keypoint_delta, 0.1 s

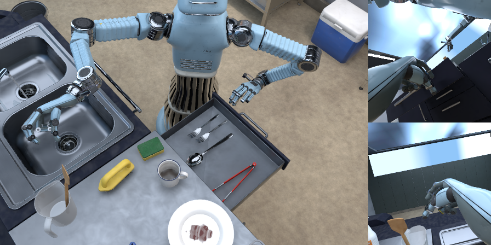R -411 1016 565, 12 54 -83, -88 -33 -35, 44, tips 16 59 127, 26 119 127, 6 119 127, -9 63 72, -20 61 63. L 274 1402 987, -55 57 -61, 36 82 44, 35, tips 16 -63 127, 26 -115 128, 7 -114 127, -10 -63 72, -21 -61 63. Camera 1430, 2 85 53, 100 -3 0

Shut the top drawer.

R500500500496498499504501502t500500501i500500500m500499500r500500499l501500500 L500500500t500500500i500500500m500501500r500500499l501500500
